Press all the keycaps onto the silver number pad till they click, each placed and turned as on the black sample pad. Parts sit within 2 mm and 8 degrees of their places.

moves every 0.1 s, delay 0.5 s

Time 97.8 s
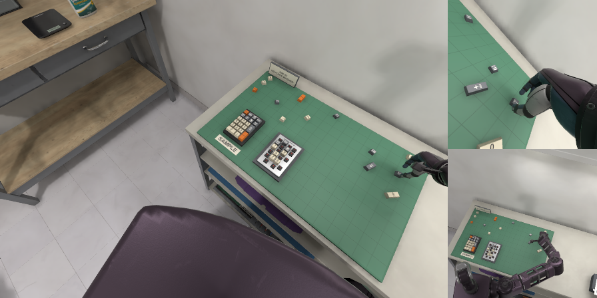C562 R638635303499600501557500582013t512522604i512557605m505537562r492533555l482533550e614556226

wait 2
R499510500500498500500
R500519501500496500500
R500520501
R500513501t500504500i500495500
R498506500
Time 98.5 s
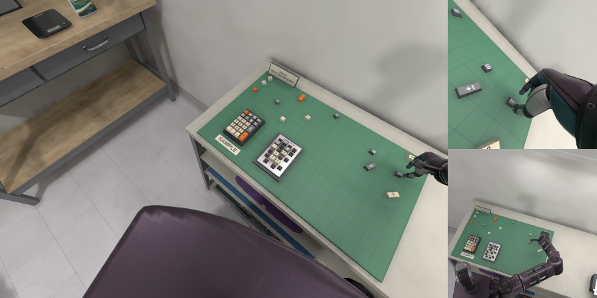C562 R639635303500600500560500580013t512522604i512557605m505537562r492533555l482533550e614557227

Rt500504500
Rt500504500i500495500
Rt500504500i500495500
Rt500502500i500498500
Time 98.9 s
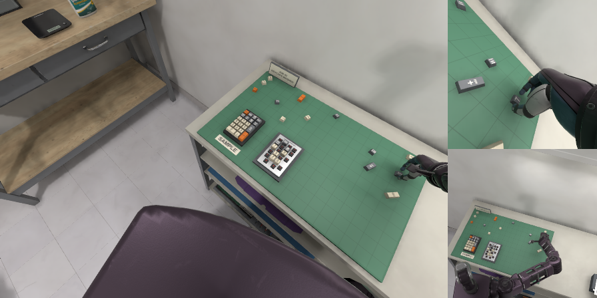C562 R640640303500600500557500582013t512522604i512557605m505537562r492533555l482533550e614559229

Rt501504499i501496498m500500499
Rt501506498i501494498m500500497r500500498l500500498
Rt501507498i501492498
R499500500m500500497r500500497
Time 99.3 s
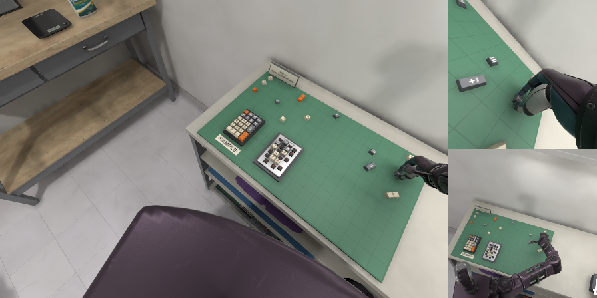C562 R639642303500600500557500582006t512526604i513552605m505537562r492533555l482533550e614560230

R499495500m500500497l501500498
R499486500r500500498
R494482501500498500500
R484486504500493500500m500500498r500501498l500501498
R469493507500486500500e501494499
R453495511500479500500e500495500
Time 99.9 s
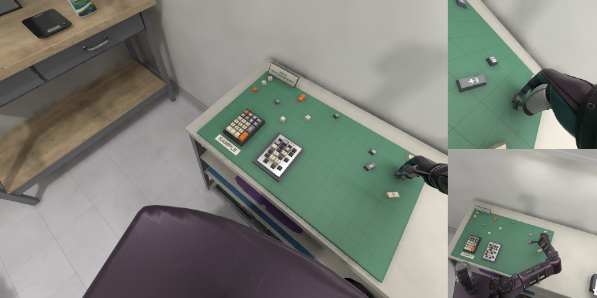C562 R640642303500600500557500582004t513527604i513551606m506537559r492533553l482533548e614560230

R442495514500475500500e500496502
R437495515500473500500e500495507
R437495515500472501500
R437494515500472501500
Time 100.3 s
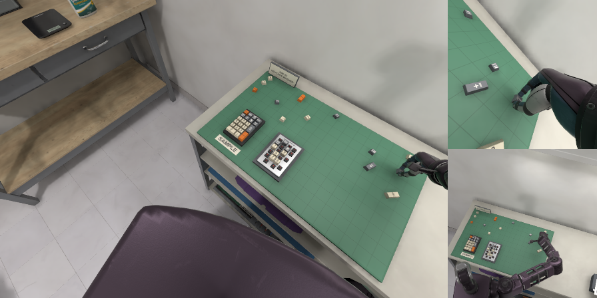C562 R636637304500600500552500585004t513527604i513550606m506537557r492534551l482534546e614558228

R438494515500473501500
R437495515500473500500
R437494515500472500500e495492530
R437495515500472500500e492490537
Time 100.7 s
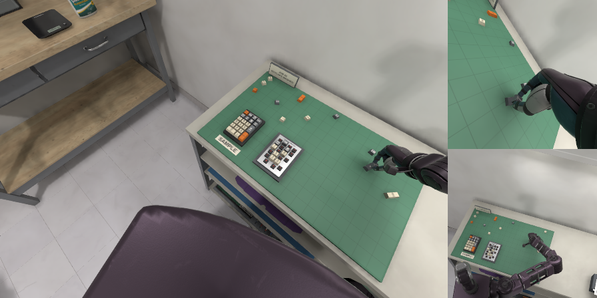C562 R615635309501600500522500598004t513527604i513550606m506537556r492534550l482534545e614556229

R438495515500473501500
R437498515500473501500
R438499514500473500500e483499542
R439499515500473500500e480501542
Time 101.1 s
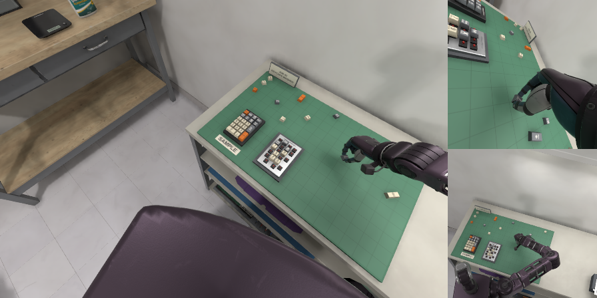C562 R591633315500600500486500599004t513527604i513550606m506537556r492534550l482534545e613555236

R445500513500476500500e479499539
R457502510500481501500
R473502505500488500500
R487500502
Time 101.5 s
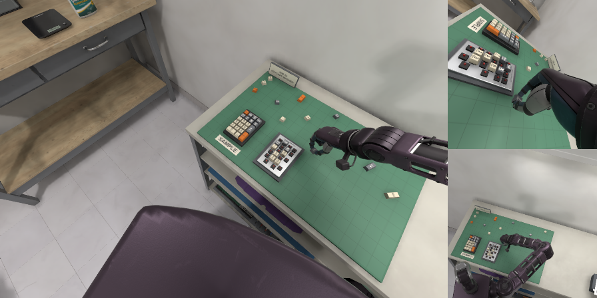C562 R568632320500600500451500587004t513527604i513550606m506537556r492534550l482534545e609552251

hold
hold
hold
hold
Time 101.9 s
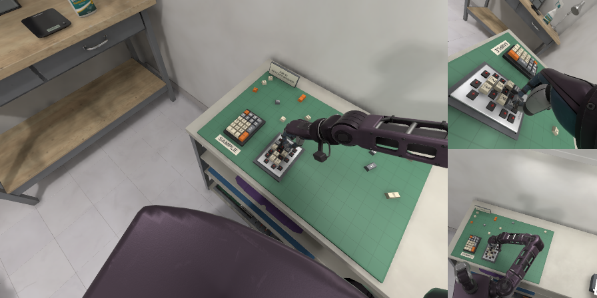C562 R550632325500600500429500571004t513527604i513550606m506537556r492534550l482534545e602551266

hold
hold
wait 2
R499500499
hold
